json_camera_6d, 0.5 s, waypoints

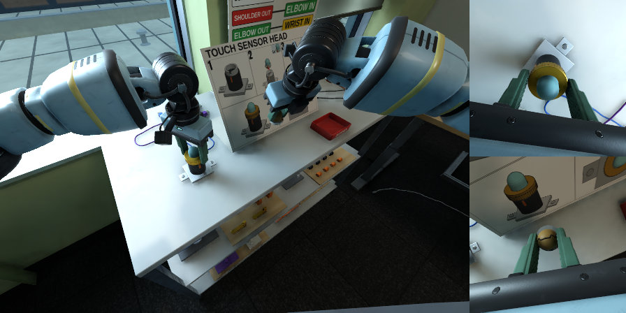R 118 -117 500, -10 29 95, 93 -32 20, 26. L -109 -6 486, 0 66 75, -87 -37 33, 55. Base. Camera 430, 0 -66 -75
{"right": {"position": [0.118, -0.117, 0.500], "rotation": [-0.357, -0.904, 0.234, 0.928, -0.316, 0.195], "gripper": 0.026}, "left": {"position": [-0.109, -0.006, 0.486], "rotation": [-0.495, 0.649, -0.577, -0.869, -0.370, 0.329], "gripper": 0.055}, "base": [0.000, 0.000, 0.000]}

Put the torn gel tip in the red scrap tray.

{"right": {"position": [0.123, -0.118, 0.501], "rotation": [-0.346, -0.908, 0.237, 0.933, -0.307, 0.187], "gripper": 0.000}, "left": {"position": [-0.109, -0.009, 0.482], "rotation": [-0.507, 0.644, -0.573, -0.862, -0.379, 0.336], "gripper": 0.072}, "base": [0.000, 0.000, 0.001]}
